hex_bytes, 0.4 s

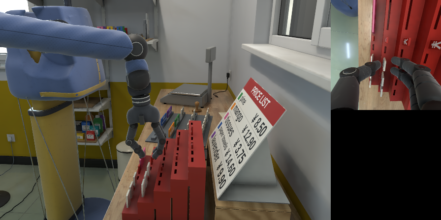R -63 431 876, 10 100 1, 99 -10 -4, 25, tips 0 -24 177, 15 23 178, -15 24 178. Base. Camera 586, 0 30 95, 100 1 0

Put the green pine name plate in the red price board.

B5287670E8238544BFD44800800800800800800800800800800800800
